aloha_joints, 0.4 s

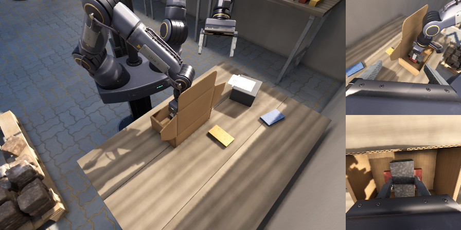R joints -40 52 -6 92 -15 49 29, 427 60 54, 0 0 -100, -31 95 0, 54. L joints 2 -24 -16 129 24 44 104, 347 244 269, 60 -47 -65, -61 -79 0, 110. Torso joints 528. Base. Camera 863 -184 706, -56 26 -79, 43 90 -1
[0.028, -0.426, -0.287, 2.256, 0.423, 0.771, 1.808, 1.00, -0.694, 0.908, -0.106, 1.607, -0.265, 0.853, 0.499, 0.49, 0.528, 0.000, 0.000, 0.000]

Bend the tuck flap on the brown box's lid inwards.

[0.028, -0.427, -0.286, 2.256, 0.423, 0.771, 1.808, 1.00, -0.694, 0.908, -0.106, 1.606, -0.265, 0.854, 0.499, 0.75, 0.528, 0.000, 0.000, 0.000]
